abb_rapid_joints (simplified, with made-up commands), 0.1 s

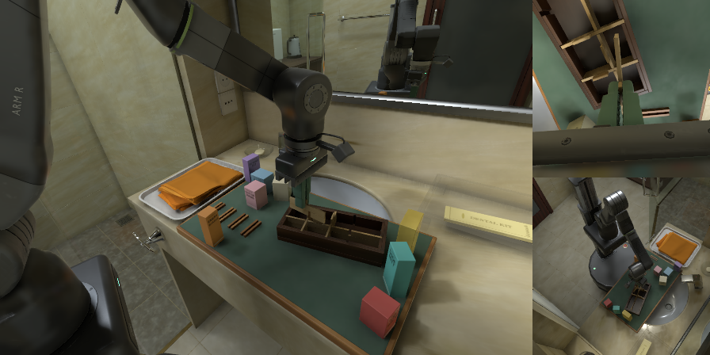R joints 6 40 85 2 56 70, 552 -111 125, -1 4 -100, -98 -21 0, 3. Torso joints 457. Camera 252 -449 463, 46 72 -52, 80 -59 -10
MoveAbsJ [6.2,40.0,85.0,2.5,55.7,70.4], v10, fine, tool0;
g_MoveTo 3.3;
Set_torso [457.1];

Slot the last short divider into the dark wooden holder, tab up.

MoveAbsJ [8.6,42.4,80.3,2.9,57.2,90.0], v200, fine, tool0;
g_MoveTo 0.3;
